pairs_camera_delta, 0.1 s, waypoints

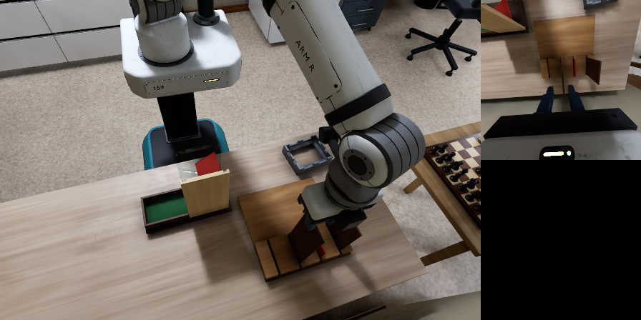R 145 110 506, -7 54 84, 95 -21 21, 28. Base. Camera 709, 5 -54 -84

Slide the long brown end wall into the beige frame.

position x=-2 y=+21 z=+37 | base forward=+0 left=+0 turn_left=+0.0
